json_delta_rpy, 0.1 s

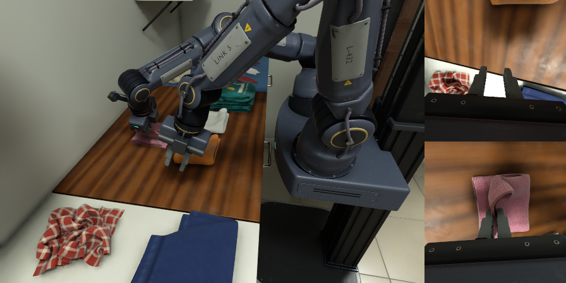R 607 60 856, 17 -38 -91, -3 -93 38, 6. L 432 264 911, 34 0 -94, -94 0 -34, 28. Base. Camera 229 719 1349, 18 -78 -61, -98 -21 -3

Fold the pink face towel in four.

{"right": {"position": {"x": 0.4, "y": 3.6, "z": -4.9}, "rotation": {"roll": -0.8, "pitch": -0.4, "yaw": 0.0}, "grip": 0.04}}
